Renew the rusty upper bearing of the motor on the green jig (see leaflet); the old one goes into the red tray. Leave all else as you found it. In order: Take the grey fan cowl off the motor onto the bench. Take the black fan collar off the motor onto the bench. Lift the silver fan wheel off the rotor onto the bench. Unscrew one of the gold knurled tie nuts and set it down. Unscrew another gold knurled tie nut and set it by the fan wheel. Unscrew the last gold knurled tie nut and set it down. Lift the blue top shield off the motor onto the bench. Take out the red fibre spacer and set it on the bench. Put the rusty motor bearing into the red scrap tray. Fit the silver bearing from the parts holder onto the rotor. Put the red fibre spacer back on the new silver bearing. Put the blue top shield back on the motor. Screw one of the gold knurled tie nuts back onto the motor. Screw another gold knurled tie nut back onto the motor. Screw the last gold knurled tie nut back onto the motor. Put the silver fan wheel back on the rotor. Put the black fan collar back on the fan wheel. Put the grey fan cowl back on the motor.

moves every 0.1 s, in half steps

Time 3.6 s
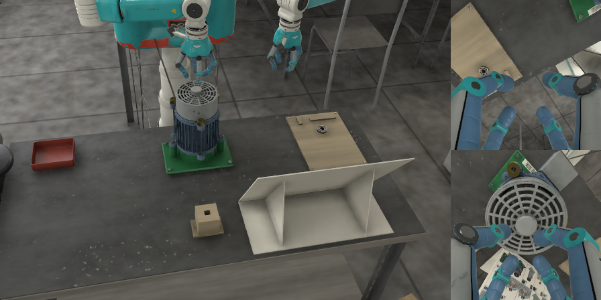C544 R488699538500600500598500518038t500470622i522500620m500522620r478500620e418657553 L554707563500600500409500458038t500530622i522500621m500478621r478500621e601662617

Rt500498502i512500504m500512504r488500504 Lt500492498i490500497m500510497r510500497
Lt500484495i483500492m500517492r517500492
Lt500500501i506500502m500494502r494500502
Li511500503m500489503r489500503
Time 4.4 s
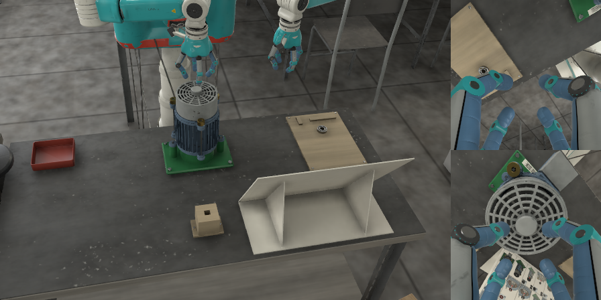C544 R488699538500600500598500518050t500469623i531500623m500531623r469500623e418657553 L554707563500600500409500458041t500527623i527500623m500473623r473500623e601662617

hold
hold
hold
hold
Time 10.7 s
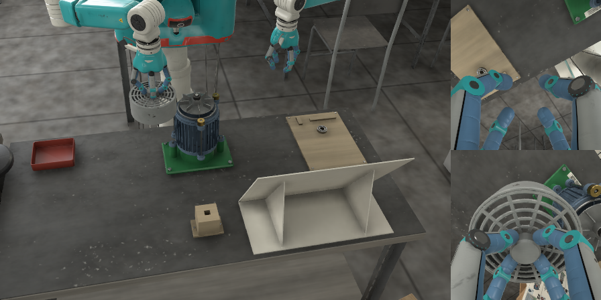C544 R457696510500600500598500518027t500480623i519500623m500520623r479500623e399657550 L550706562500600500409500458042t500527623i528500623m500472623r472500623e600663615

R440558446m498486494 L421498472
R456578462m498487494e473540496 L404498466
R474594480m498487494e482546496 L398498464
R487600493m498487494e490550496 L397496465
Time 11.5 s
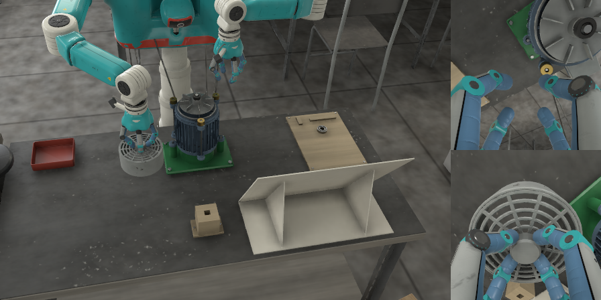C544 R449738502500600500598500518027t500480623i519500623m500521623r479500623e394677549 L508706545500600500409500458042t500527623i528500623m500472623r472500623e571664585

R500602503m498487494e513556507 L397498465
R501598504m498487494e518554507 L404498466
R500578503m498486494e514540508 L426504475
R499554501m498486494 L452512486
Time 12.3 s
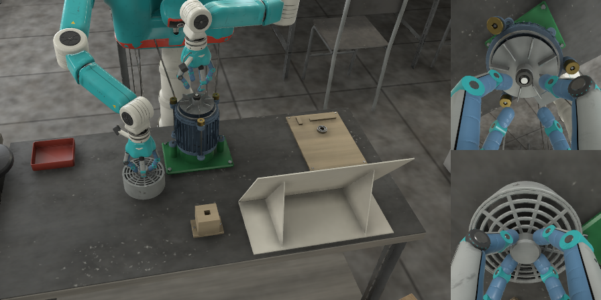C544 R449761502500600500598500518027t500480623i519500623m500521623r479500623e398690551 L488709538500600500409500458042t500527623i528500623m500472623r472500623e548664576

Rm498486494 L500500503500504500500
R501502501m498486494 L500512500500522500500
R501508501m498487494 L500528497500538500500
R500512503m498487494 L500542497500532500500
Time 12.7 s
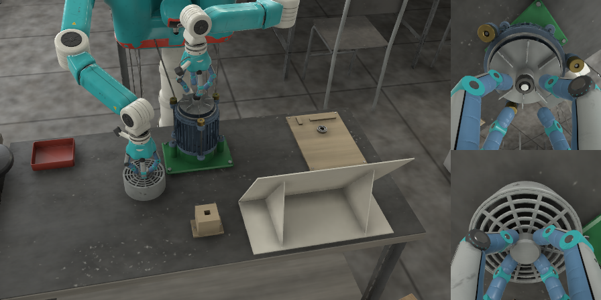C544 R449762502500600500598500518027t500480623i519500623m500521623r479500623e399691551 L488713537501600500403501475042t500527623i528500623m500472623r472500623e548666576

R499508501m498487494 L501546499499516501500
R499502501m498486494 L501536501499506501500
Rm498487494 L500522503
Rm497487494
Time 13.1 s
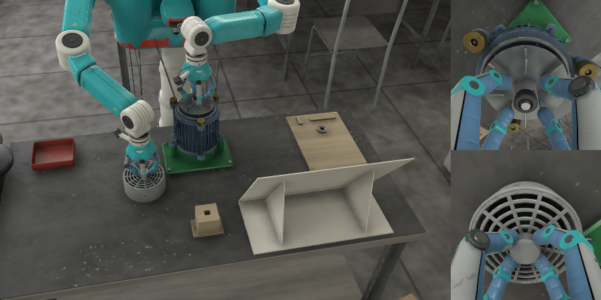C544 R449764502500600500598500518027t500480623i519500623m500521623r479500623e399692551 L488721537500600500402500479042t500527623i528500623m500472623r472500623e549671576

Rm497487494
Rm497487494
Rm497487494r515500493 Lt500501500
Rm497487494 L500500503m500500501
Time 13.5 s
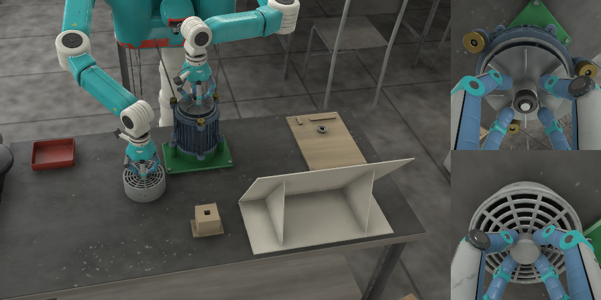C544 R449764502500600500598500518027t500480623i519500623m500521623r479500623e399692551 L488721537500600500402500479042t500527623i528500623m500472623r472500623e549671576

Rm497487494 L500502503
Rm497487494 L501506501
Rm497487494
Rm497487494
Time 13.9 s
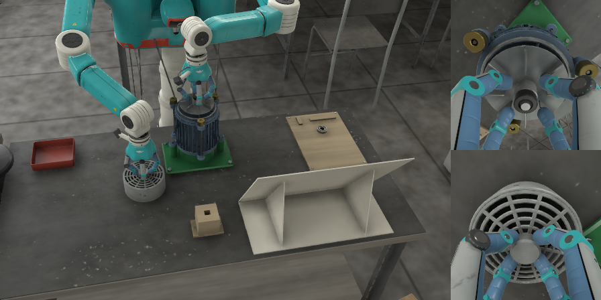C544 R449764502500600500598500518027t500480623i519500623m500521623r479500623e399692551 L488721537500600500402500479042t500528623i528500623m500473623r472500623e549671576

Rm497487494 L499506501t500501500
Rm497487494 Lr500500501
Rm497487494
Rm497487494 L500498503i500500501
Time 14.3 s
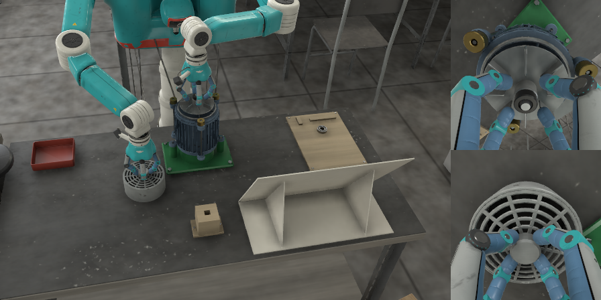C544 R449764502500600500598500518027t500480623i519500623m500521623r479500623e399692551 L488721537500600500402500479042t500528623i528500623m500473623r472500623e549671576

R500498500t500507497i492500497m498490496r511500495 L501492504t500497501i497500501m500503501r503500501
Rt500502499i497500499m499496499r504500499 L500492503t500496500i496500500m500505500r505500500
Rt500499500i501500500m500501500r499500500 Lt500495500i494500500m500506500r506500500
Rt500498500i502500500m500502500r498500500 Lt500494500i494500500m500506500r506500500
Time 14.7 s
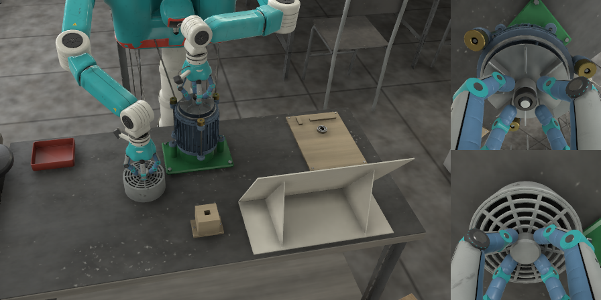C544 R449764502500600500598500518030t500479623i521500623m500522623r478500623e399692551 L488720537500600500402500479034t500524623i524500623m500477624r477500624e549670576

Rt500497500i503500500m500503500r497500500 Lt500495500i495500500m500506500r506500500
Rt500496500i504500500m500504500r496500500 Lt500495500i494500500m500506500r506500500
R500498503t500490500i510500500m500511500r490500500 Lt500494500i494500500m500506500r506500500
Rt500492500m500512500 L500496503t500495500i494500500m500506500r506500500
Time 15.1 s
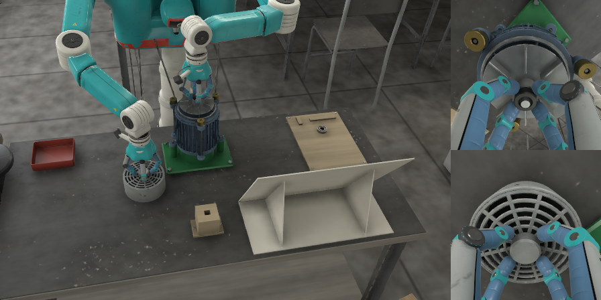C544 R449764502500600500598500518042t500472623i527500623m500528623r472500623e399692551 L488720537500600500402500479022t500518624i518500624m500482624r483500624e549670576

Rt500494500m500512500r491500500 Lt500495499i496500499m500501499r507500499
Rr496500500 Lt500497498i494500497m500506497r506500497
Rm500506500r497500500 Lt500494496i489500494m500512494r510500494
Rm500503500 Lt500491495i484500492m500517492r515500492
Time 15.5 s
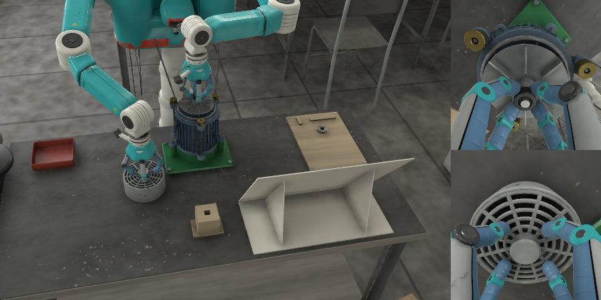C544 R449764502500600500598500518055t500468623i531500623m500536623r467500623e399692551 L488720537500600500402500479020t500517623i517500623m500484624r484500624e549670576

Rr499500500 Lm500515492
Rm500499500 Li486500493m500514493r514500493
hold
Rm500498500
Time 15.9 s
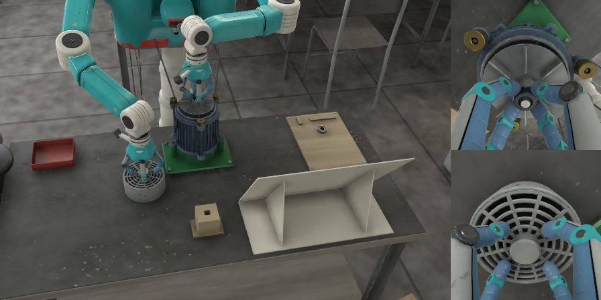C544 R449764502500600500598500518055t500468623i531500623m500537623r466500623e399692551 L488720537500600500402500479019t500516623i517500623m500484623r485500623e549670576

Rm500497500r501500500
Rm500496500
hold
Rm500497500
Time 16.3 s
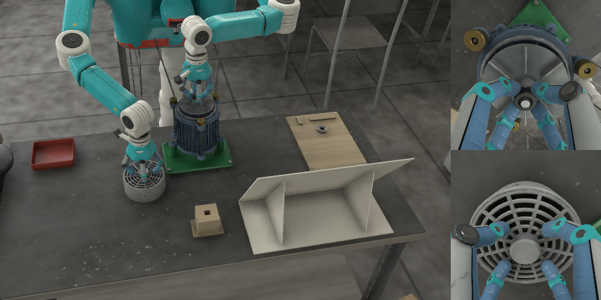C544 R449764502500600500598500518052t500468623i531500623m500534623r467500623e399692551 L488720537500600500402500479019t500516623i517500623m500484623r485500623e549670576

Rm500497501 L499494501
Ri501500501
hold
Rr501500500
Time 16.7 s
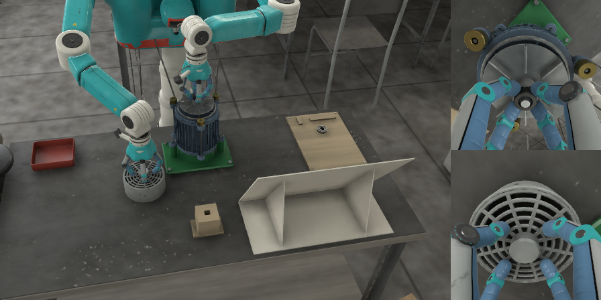C544 R449764502500600500598500518050t500468623i532500624m500532624r467500623e399692551 L488720537500600500402500479019t500516623i517500623m500484623r485500623e549670576

Ri500500499
Rm500499500 Lt500486492i478500487m501521487r521500487
Lt500479487i469500479m501530479r530500479
Rm500499499 Li469500478
L500492503
L500490503m501530479
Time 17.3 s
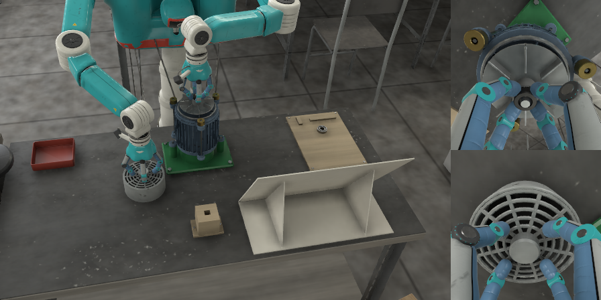C544 R449764502500600500598500518050t500468623i532500623m500532623r468500623e399692551 L488720537500600500402500479018t500516622i517500623m500485623r485500623e549670576

Ri500500501 L499488501m501530479
L499484501
Rm500500501 L500490503
L501494501
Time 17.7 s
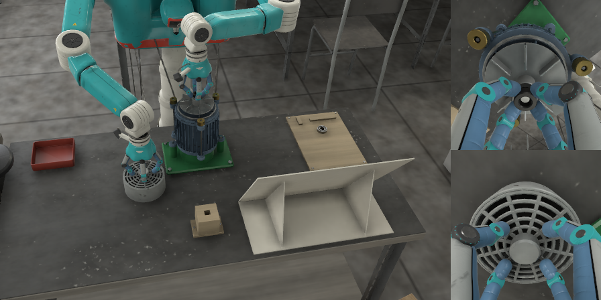C544 R449764502500600500598500518050t500468623i532500623m500531623r468500623e399692551 L488718537500600500402500479018t500516622i516500623m500485623r485500623e549669576

hold
hold
Rm500501500
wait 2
Lm501529479
Ri500500499 L499498501m501529479
Lm501529480
Rm500501500
hold
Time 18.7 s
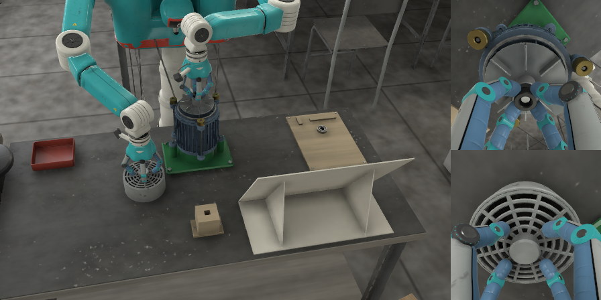C544 R449764502500600500598500518050t500468623i532500623m500531623r468500623e399692551 L488718537500600500402500479017t500516622i516500623m500485623r485500623e549669576

R499486501t500505500i496500501m500495500r505500500 L500486503t500483491i474501484m501524486r524501485
R499462501 L500462503t500487493i479501488m502519489r520501488
R500434500500502500500t500505500 L520450506t500489495i482501491m502516492r517501491
R501412501500504500500i498500499 L558456515t500491496i484501492m502514493r514501493
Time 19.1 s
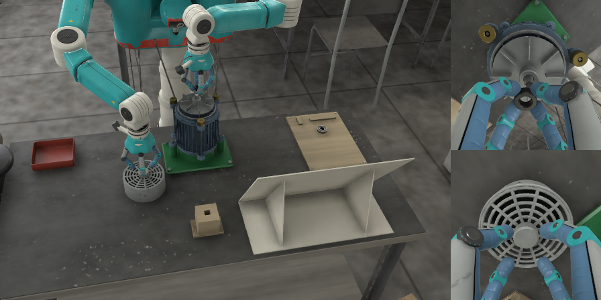C544 R448754502500600500599500517040t500473623i528500623m500527623r472500623e397689551 L491711538500600500402500479018t500516623i517500623m500485623r485500623e550666577

R501398501500506500500t500506498i492500497m500493498r507500498 L591472522t500492496i486501493m502512494r512501494
R501394501500506500500t500502499i497500499m500498499r502500499 L605486525t500492496i487501493m502511495r511501494
R501394504500508500500t500499500i499500500m500500501r501500500e489442494 L608496528t500493497i488501494m502510496r510501495
R503394506500508500500i502500501m500502501 L608498528i488501494m502509496r510501495
